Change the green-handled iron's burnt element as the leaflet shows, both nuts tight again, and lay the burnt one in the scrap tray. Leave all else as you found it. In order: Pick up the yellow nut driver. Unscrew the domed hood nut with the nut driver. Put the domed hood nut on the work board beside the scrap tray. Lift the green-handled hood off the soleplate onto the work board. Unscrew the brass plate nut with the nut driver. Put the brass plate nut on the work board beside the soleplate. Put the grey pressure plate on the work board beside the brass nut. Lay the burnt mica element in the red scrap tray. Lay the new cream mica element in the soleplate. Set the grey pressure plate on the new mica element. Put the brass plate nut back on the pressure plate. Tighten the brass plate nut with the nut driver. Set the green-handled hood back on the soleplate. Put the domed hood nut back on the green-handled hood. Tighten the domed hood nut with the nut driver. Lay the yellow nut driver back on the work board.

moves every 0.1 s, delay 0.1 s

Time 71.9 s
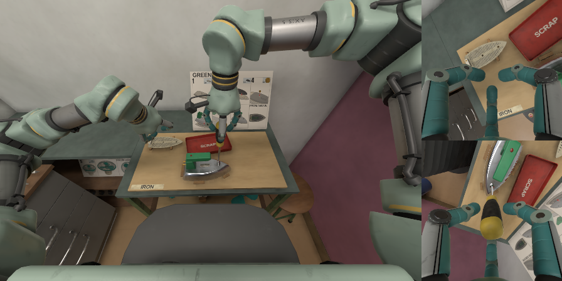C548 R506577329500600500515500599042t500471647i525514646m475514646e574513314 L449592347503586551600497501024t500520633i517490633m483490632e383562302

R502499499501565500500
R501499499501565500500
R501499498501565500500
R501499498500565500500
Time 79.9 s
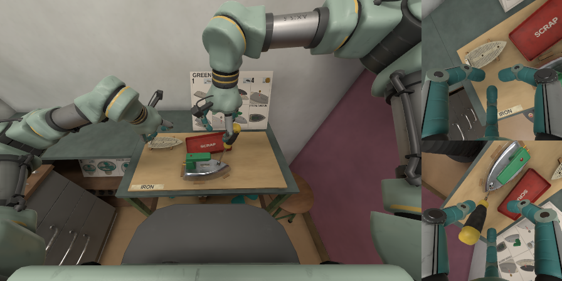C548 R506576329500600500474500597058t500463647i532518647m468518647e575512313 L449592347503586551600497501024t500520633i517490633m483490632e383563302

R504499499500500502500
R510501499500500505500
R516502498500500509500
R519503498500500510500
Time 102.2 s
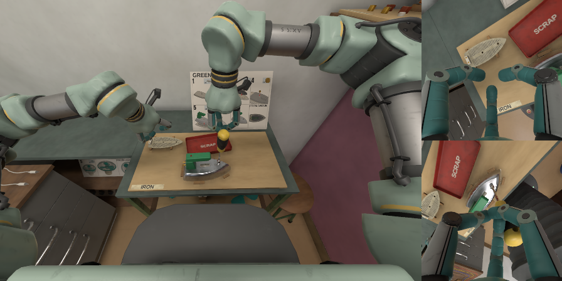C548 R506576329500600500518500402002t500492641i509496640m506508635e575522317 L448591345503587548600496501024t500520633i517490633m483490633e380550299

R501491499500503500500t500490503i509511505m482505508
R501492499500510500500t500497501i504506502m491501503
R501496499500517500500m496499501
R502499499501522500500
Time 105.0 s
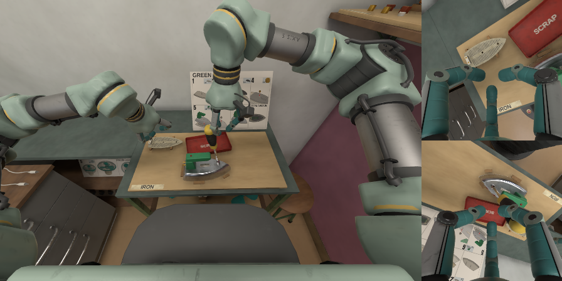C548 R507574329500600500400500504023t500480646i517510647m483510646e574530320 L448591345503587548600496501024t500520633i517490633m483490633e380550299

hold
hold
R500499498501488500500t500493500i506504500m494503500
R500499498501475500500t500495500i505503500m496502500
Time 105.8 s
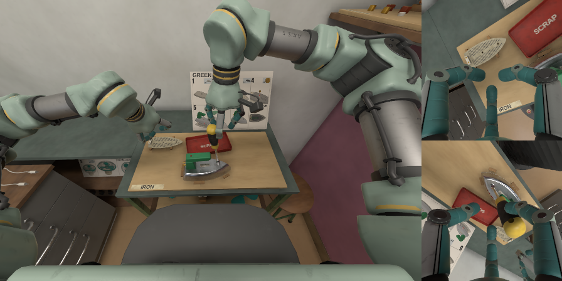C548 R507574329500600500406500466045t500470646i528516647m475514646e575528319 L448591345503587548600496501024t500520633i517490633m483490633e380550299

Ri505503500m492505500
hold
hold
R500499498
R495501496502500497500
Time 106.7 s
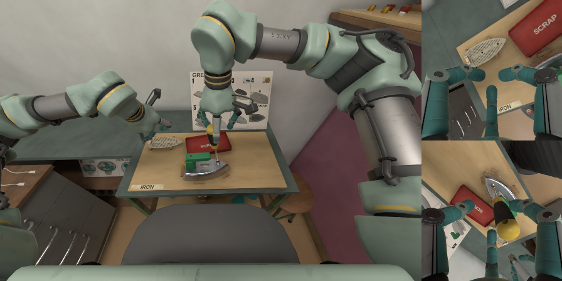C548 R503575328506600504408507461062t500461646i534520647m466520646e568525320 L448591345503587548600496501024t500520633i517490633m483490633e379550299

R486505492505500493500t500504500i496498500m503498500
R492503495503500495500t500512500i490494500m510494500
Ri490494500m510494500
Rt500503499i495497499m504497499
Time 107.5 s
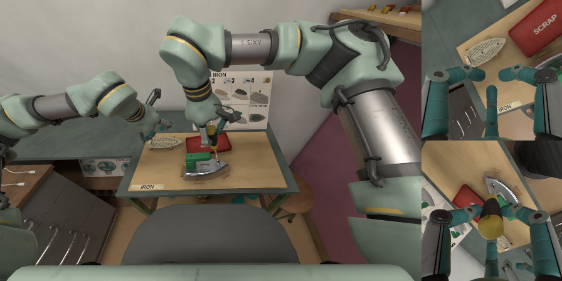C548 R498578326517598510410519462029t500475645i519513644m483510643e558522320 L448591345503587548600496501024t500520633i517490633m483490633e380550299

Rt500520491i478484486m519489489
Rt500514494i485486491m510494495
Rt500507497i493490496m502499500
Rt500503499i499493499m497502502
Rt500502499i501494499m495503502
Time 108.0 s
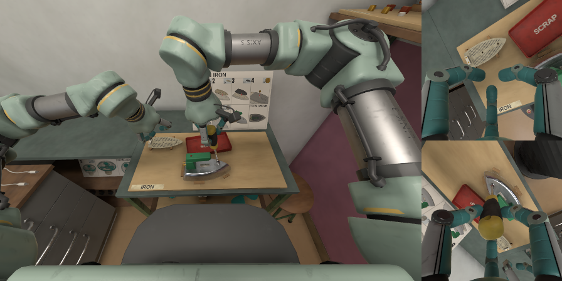C548 R498578326517598510410520462025t500476645i518513645m486508643e558522320 L448591345503587548600496501024t500520633i517490633m483490633e380550299

Rt500502500i502495500m495504502
R502499499500500501500t500501500i502497500m496502501
R506499502498500504500t500504499i499496499m499500500
R511498506496500507500i497496498m502499499
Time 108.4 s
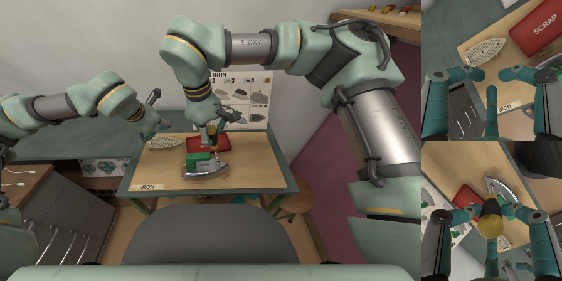C548 R498578326517598510410519462032t500474646i521511645m481511645e558522320 L448591345503587548600496501024t500520633i517490633m483490633e380550299

R514498509494500509500t500505498
R515498510494500509500i496496498m503499499
R515498509495500509500
R513497508496500508500t500505498i495496498m502498499
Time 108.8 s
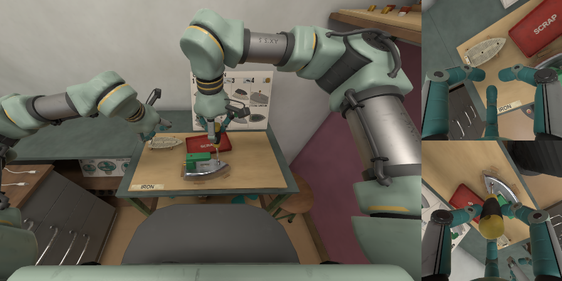C548 R502577329507600504408508461030t500475646i521512645m483510644e567526320 L448591345503587548600496501024t500520633i517490633m483490633e380550300

R508497504t500502500i499498500m500499500
R504498501499500502500t500499500i501500500m498501500
Rt500497500i502500500m496503501
Ri502500500
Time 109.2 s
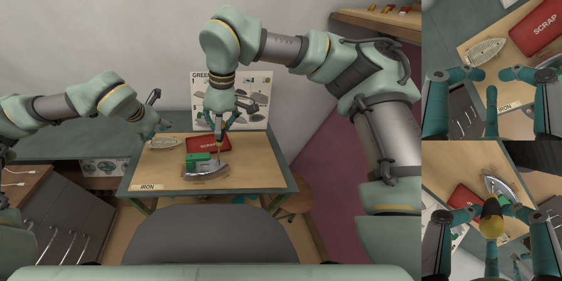C548 R504577331500600500408500461030t500475646i521513646m483509643e573529320 L448591345503587548600496501024t500520633i517490633m483490633e379550299

hold
Rt500499500i502501500m496502501
R503499497t500498501i502502501m495502502
R505499495t500502501i498499501m499500502
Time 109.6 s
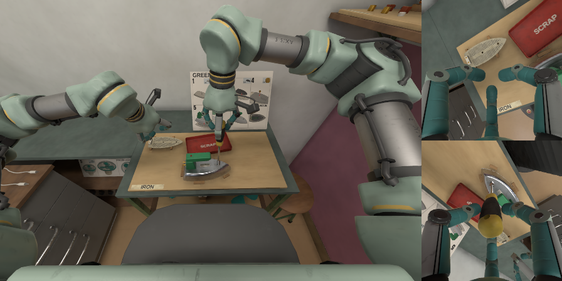C548 R505577331500600500408500461037t500472646i524513646m479512645e573529320 L448591345503587548600496501024t500520633i517490633m483490633e380550299

R505499495t500509501
Rt500504500i496498500m503499501
Rt500505500i495498500m504498501
Rt500503500i495498500m504498500
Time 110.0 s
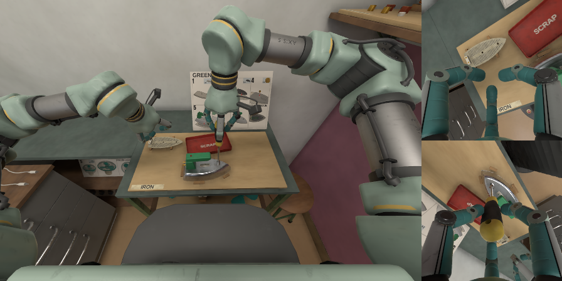C548 R506577330500600500408500461032t500477647i521512647m479513647e574530320 L448591345503587548600496501024t500520633i517490633m483490633e380550299

Rt500506498i494496497m507496497
Rt500517491i480488487m521487487
Rt500526485i469482477m532481477
Rt500523488i473485482m528483481
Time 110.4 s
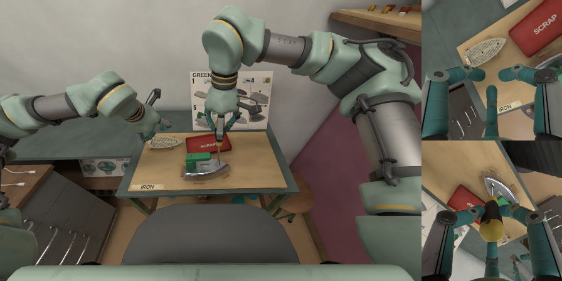C548 R506577330500600500408500461026t500480646i518510645m481512646e574530320 L448591345503587548600496501024t500520633i517490633m483490633e380550299

Rt500516492i480490489m521486488
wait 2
R501498499i479490488m521485487
hold
R501497499
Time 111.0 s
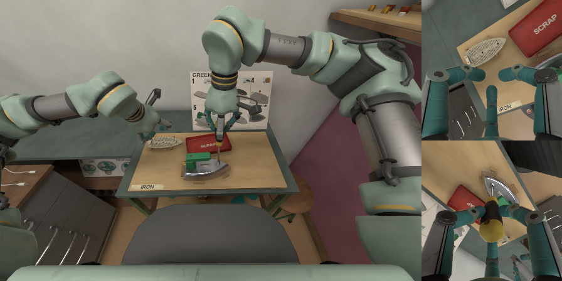C548 R506577330500600500408500461025t500480646i518510645m482512646e574530320 L448591345503587548600496501024t500520633i517490633m483490633e380550299

hold
hold
hold
R501499499500493500500
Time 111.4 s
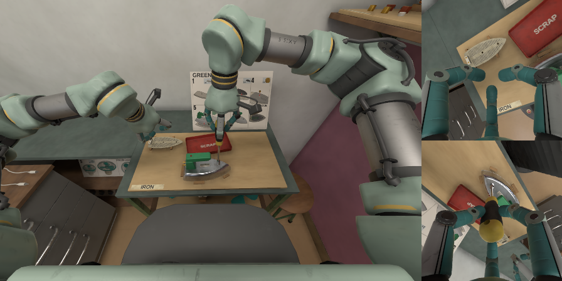C548 R506577330500600500408500461025t500480646i518510645m481512646e574529319 L448591345503587548600496501024t500520633i517490633m483490633e380550299

R501499499500487500500
R501498499500482500500
R501498498500481500500
R502499498500481500500t500517492m521484487
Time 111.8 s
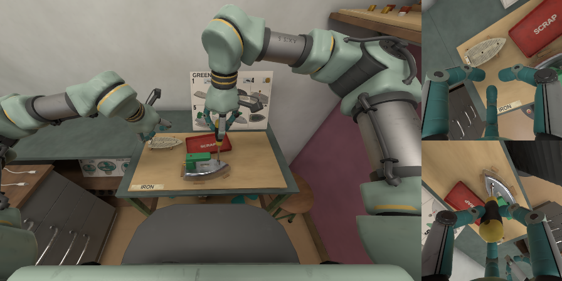C548 R506577330500600500414500449025t500480646i518510645m481512646e574528319 L448591345503587548600496501024t500520633i517490633m483490633e380550299

R502499498500482500500
R501498499500482500500
R501498499500482500500
R501499499500481500500i479491489m521484487
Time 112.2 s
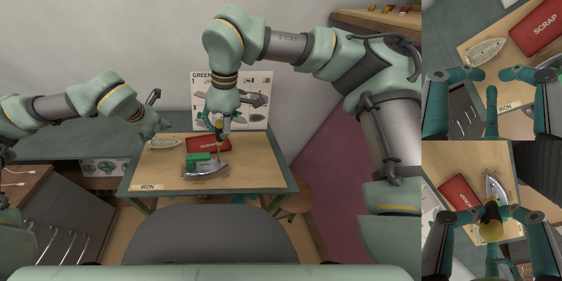C548 R506577330500600500429500430025t500480646i518510645m481511646e575527319 L448591345503587548600496501024t500520633i517490633m483490633e380550299

R501499499500481500500
R501499498500481501500
R501498498500482501500
R501498498500482500500
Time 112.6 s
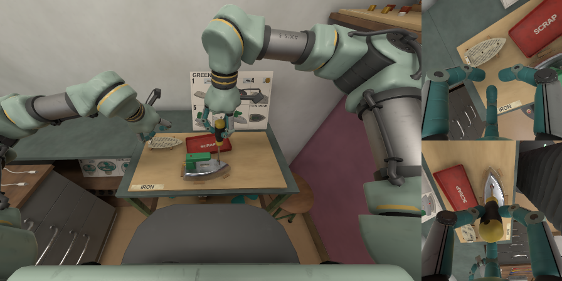C548 R506577330500600500448500415025t500480646i517510645m481511646e575526318 L448591345503587548600496501024t500520633i517490633m483490633e380550299

R501499499500482500500
R501499499500481500500
R501499499500481500500t500516492i481491490m520485488
R501499499500481500500
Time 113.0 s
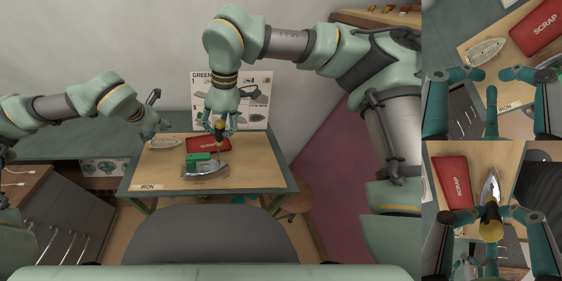C548 R506577330500600500469500405025t500480646i517510645m481511646e575525318 L448591345503587548600496501024t500520633i517490633m483490633e380550299

R501499499500482500500
R501498499500482500500
R501498498500482500500
R501498498500481500500
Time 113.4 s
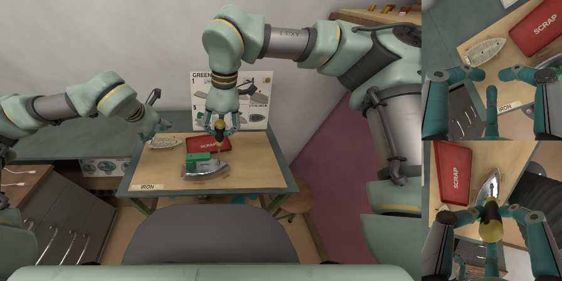C548 R506577330500600499493499400025t500480646i517510645m481511646e575523318 L448591345503587548600496501024t500520633i517490633m483490633e380550299

R501499498501481500500
R501499499501482500500
R501498499500482501500
R501498499500482501500
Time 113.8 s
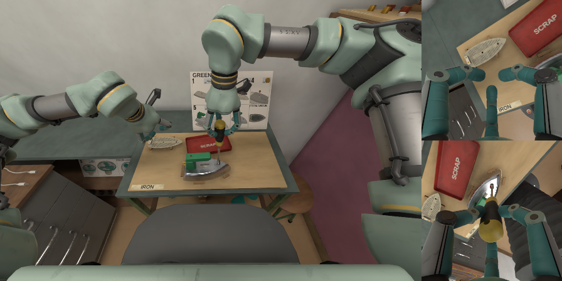C548 R506577330500600500517500401025t500480646i517510645m481511646e575522317 L448591345503587548600496501024t500520633i517490633m483490633e380550299

R501498499500481500500
R501499498500481500500
R501499498500482500500
R501499499500482500500
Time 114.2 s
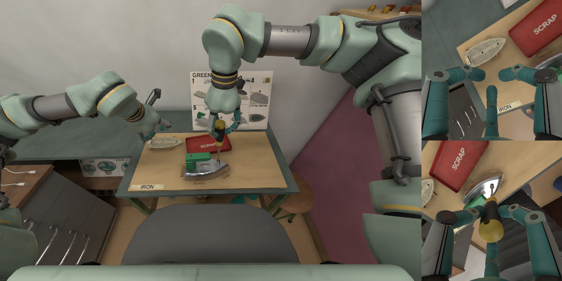C548 R506577330500600499540500408025t500480646i517510645m481511646e575521317 L448591345503587548600496501024t500520633i517490633m483490633e380550299

R501498499501482500500
R501498499501481500500
R501498498500482500500
R501498499500488500500
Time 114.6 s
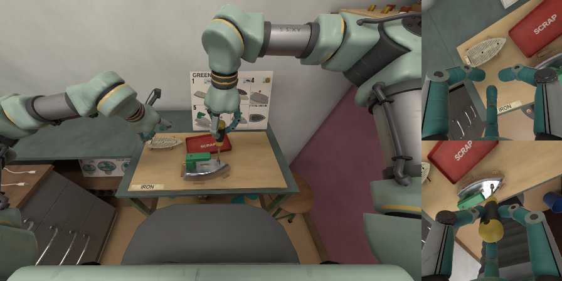C548 R506577330500600500560500420025t500480646i517510645m481511646e575520316 L448591345503587548600496501024t500520633i517490633m483490633e380550299

R501499499
hold
hold
hold
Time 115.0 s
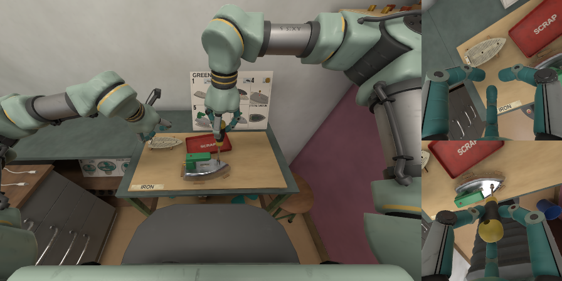C548 R506577330500600500569500427025t500480646i517510645m481511646e575520316 L448591345503587548600496501024t500520633i517490633m483490633e380550299

R501497498
R501496498
R501495499
R501495499
R501494499
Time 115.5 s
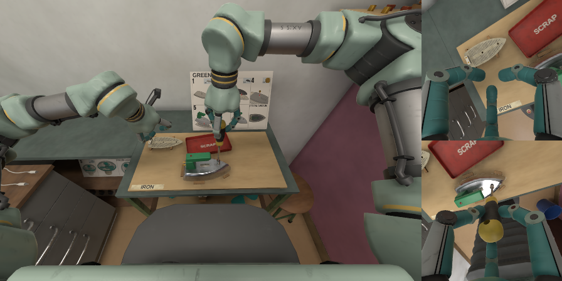C548 R506576330500600500568500427025t500480646i517510645m481511646e575519316 L448591345503587548600496501024t500520633i517490633m483490633e380550299

R501493498
R501492499t499517491m520484487
R501492499t499518491i480491489m522483486
R501494499t499521489i477489487m525482483
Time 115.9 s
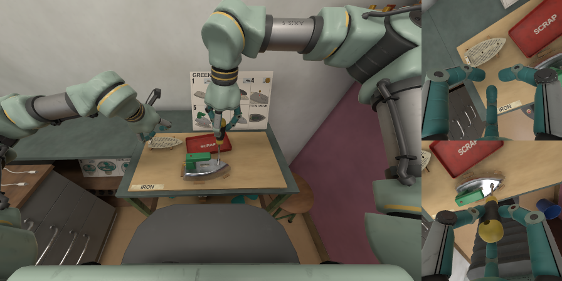C548 R506574330500600500568500427025t500480646i517510645m481511646e575518316 L448591345503587548600496501024t500520633i517490633m483490633e380550299

Rt499523487i474487484m528480480
Rt499524486i473486482m529480478
Ri473486483
Rt499524487
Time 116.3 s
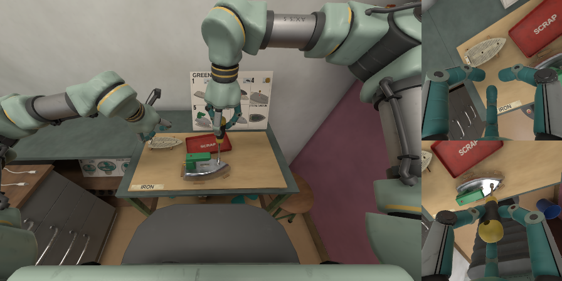C548 R506573330500600500568500427025t500480645i517510645m481511646e574517315 L448591345503587548600496501024t500520633i517490633m483490633e380550299

hold
Rt499524486i472486482m530479477
R501499498
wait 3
R501491499
R502483499
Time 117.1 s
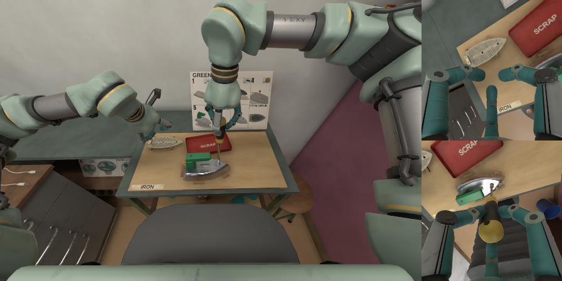C548 R506573330500600500568500427025t500480645i516510645m481511646e574517315 L448591345503587548600496501024t500520633i517490633m483490633e380550299

R506477500500504500500
R513479502500509500500 L503498498
R526484508500520500500 L511498496498500500500
R539490513500529500500 L523498494495500500500
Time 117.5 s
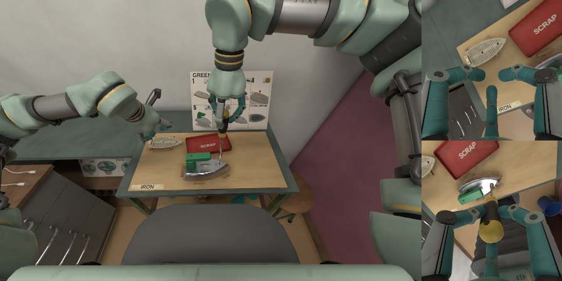C548 R509566331500600500563500422025t500480645i516510645m481511646e576513313 L449591345503587548600496501024t500520633i517490633m483490633e380550300

R548493517500536500500 L538499491491499501500
R552493518500539500500 L549498488488499501500
R553493518500540500500e533507488 L556498486486499501500
R552493518500540500500t499524486i473486483 L558498485486499500500
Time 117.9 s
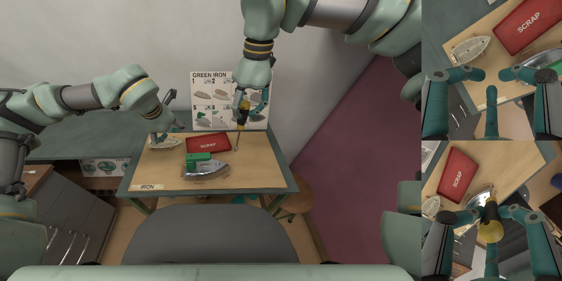C548 R525564337500600500522500402025t500480645i516510645m481511646e587514309 L462591342502593538600497502024t500520633i517490633m483490633e390547308

R550493517500540500500 L558498484486498500500
R550493517500540499500 L558498484486498500500
R550493517500540499500 L558498484485499500500e562504522
R551493518500540499500 L558500485485499500500
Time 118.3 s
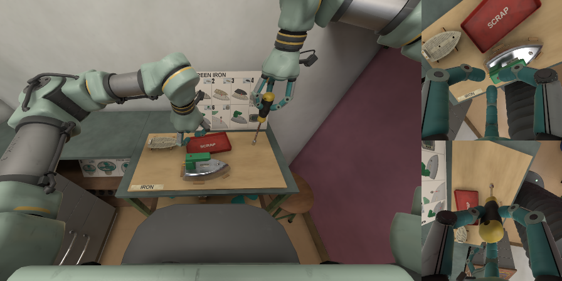C548 R544562344499600499471499404025t500480645i517510645m481511646e599516303 L483591336500598520600499505024t500520633i517490633m483490633e411545319

R551493519500540499500 L554508486486499500500
R550493518500540499500 L547517488489499500500
R549493518500540499500t499524486i474486483m531479476 L531529490492499500500
R548492517500540499500 L517538494496500499500
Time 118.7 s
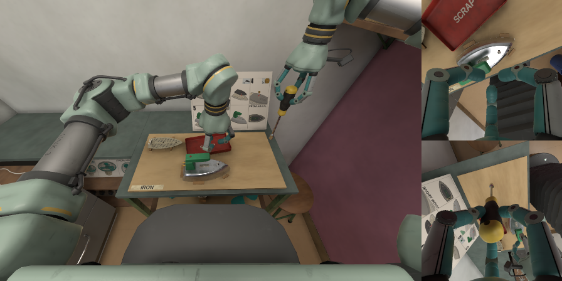C548 R563561351499600499427499432025t500480645i517510645m481511646e605517298 L503596330499600503600501507024t500520633i517490633m483490633e432549325

R548492518501540499500 L505544497498500499500
R548492518501539499500 L500544498e501536498
R546493517501537499500 L499536499
R542494514500534500500 L499527499
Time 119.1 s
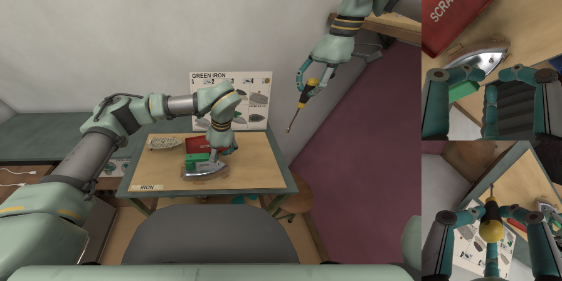C548 R582558359499600500403499476025t500480645i517510645m481511646e609517296 L506611330500600500600500507024t500520633i517490633m483490633e436560325

R533494511500527500500 L499514499
R522495507500518499500
R510497503500509499500t499525485
Rt499525486
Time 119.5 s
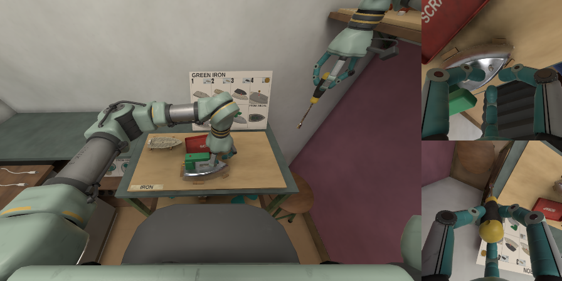C548 R594556363499600500400499508025t500480645i517510645m481511646e608517296 L505617329500600500600500507024t500520633i517490633m483490633e436565324

hold
Rt499525485
Rt499525486
Rt499525486
R499498498t499525486
R498498498 L498498499
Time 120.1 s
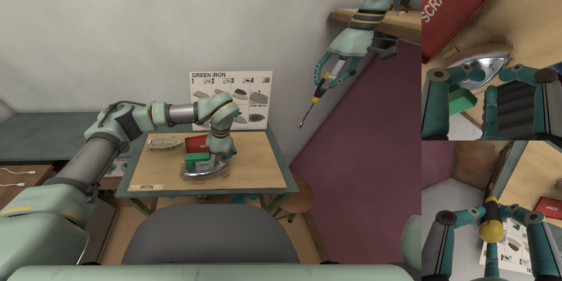C548 R594557363499600499400499510025t500480645i517510645m481511646e608517296 L505617329500600500600500507024t500520633i517490633m483490633e436565324

R497497498t499524486i474487484 L497498499
hold
hold
R498498498t499525486
hold
